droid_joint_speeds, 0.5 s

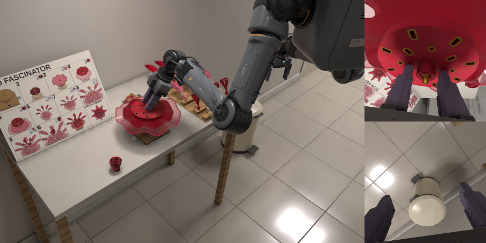R joints 16 -4 -15 74 5 -90 10, 509 -126 822, 0 0 -100, 0 100 0, 94. L joints -33 23 25 119 28 -92 59, 221 598 941, -7 51 -86, -99 -13 0, 36. Torso joints 539. Base. Camera -804 737 1703, 75 -21 -63, -23 -97 5

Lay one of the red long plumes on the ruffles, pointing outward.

[0.00, 0.00, 0.00, 0.00, 0.00, 0.00, 0.00, 0.00, 0.01, 0.04, 0.06, 0.14, -0.02, -0.19, -0.06, 0.62, 0.000, 0.000, 0.000, 0.000]
